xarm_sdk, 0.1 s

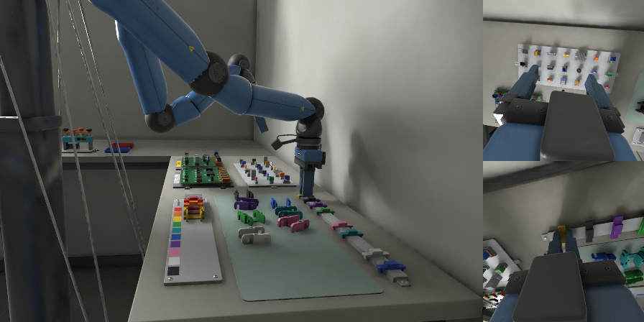R 592 73 21, 0 0 -100, 11 -99 0, 12. L 492 391 182, 39 16 -91, 3 -99 -16, 94. Base. Camera 368 -916 278, 4 98 -17, 100 -4 2
right.set_servo_cartesian([592.1, 72.8, 21.3, -179.8, -0.2, 6.2])
right.set_gripper_position(108)
left.set_servo_cartesian([491.9, 391.0, 181.8, -169.8, -22.8, -2.1])
left.set_gripper_position(850)
base.move(0.0, 0.0, 0.0)

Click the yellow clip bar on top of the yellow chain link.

right.set_servo_cartesian([592.7, 72.0, 28.9, -179.8, -0.2, 6.2])
right.set_gripper_position(0)
left.set_servo_cartesian([491.8, 390.7, 181.9, -169.7, -22.8, -2.1])
base.move(0.1, 0.1, 0.0)
